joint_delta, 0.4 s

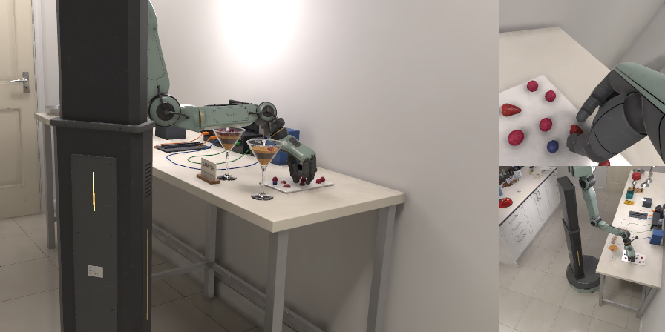R joints 60 8 87 -24 -62 58, 322 -515 31, 19 -8 -98, -32 -95 1, 10, tips 20 35 149, 21 77 150, 8 53 89, -13 48 80. Torso joints 825. Base. Camera -1435 -651 478, 96 18 -23, 19 -98 5

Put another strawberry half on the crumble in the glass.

R500499501500500500491t500508500i500496500m500500500r500500500 B500500500
